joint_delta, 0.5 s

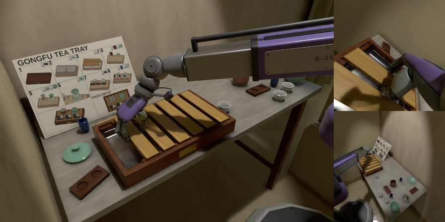R joints -32 78 155 33 -57 -65, 579 443 70, 1 0 -100, 12 99 0, 46, tips 15 17 122, 23 78 123, 7 77 123, -8 28 66, -15 31 56. Torso joints 683. Base. Camera 55 735 575, 62 -53 -58, -66 -75 -3

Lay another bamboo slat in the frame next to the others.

R500514497496489509499t500501500i500500500m500500500r499500499l501500500
